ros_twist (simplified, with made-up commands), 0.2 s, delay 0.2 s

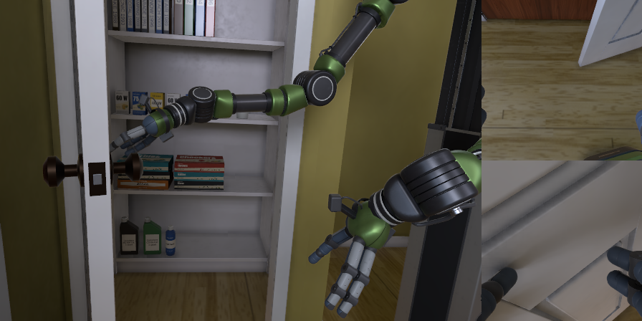R 847 -221 1081, 79 -25 -56, -42 -88 -20, 78, tips 0 -48 145, 12 47 147, -12 47 147. L 534 239 945, 52 -14 -84, -33 -94 -4, 126, tips 0 75 145, 12 -74 147, -12 -74 147. Camera 864 668 1262, -35 -91 -23, -94 35 5

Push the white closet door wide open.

right_twist: {linear: {x: 0.113, y: 0.008, z: 0.143}, angular: {x: -0.05, y: -0.08, z: -0.06}}
right_gripper: {position: 0.080}
right_thumb: {thumb_x: 0.000, thumb_y: 0.000, thumb_z: 0.000}
right_index: {index_x: 0.000, index_y: 0.000, index_z: 0.000}
right_middle: {middle_x: 0.000, middle_y: 0.000, middle_z: 0.000}
left_twist: {linear: {x: 0.000, y: 0.000, z: 0.000}, angular: {x: 0.00, y: 0.00, z: 0.00}}
left_gripper: {position: 0.126}
left_thumb: {thumb_x: 0.000, thumb_y: 0.000, thumb_z: 0.000}
left_index: {index_x: 0.000, index_y: 0.000, index_z: 0.000}
left_middle: {middle_x: 0.000, middle_y: 0.000, middle_z: 0.000}
